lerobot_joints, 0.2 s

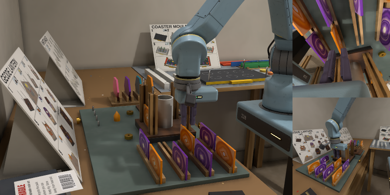R joints -42 36 -29 113 16 44 79, 496 165 104, 0 0 -100, 100 -8 0, 12. Torso joints 530. Base. Camera 806 905 406, -25 -92 -29, -97 26 0
{"j1.pos": -42.2, "j2.pos": 35.9, "j3.pos": -29.1, "j4.pos": 112.9, "j5.pos": 16.1, "j6.pos": 44.3, "j7.pos": 78.8, "grip.pos": 17, "t1.pos": 529.8, "forward.pos": 0.0, "left.pos": 0.0, "turn_left.pos": 0.0}

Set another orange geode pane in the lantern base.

{"j1.pos": -41.0, "j2.pos": 36.9, "j3.pos": -27.2, "j4.pos": 113.6, "j5.pos": 17.1, "j6.pos": 41.8, "j7.pos": 76.3, "grip.pos": 17, "t1.pos": 529.7, "forward.pos": 0.0, "left.pos": 0.1, "turn_left.pos": 0.0}
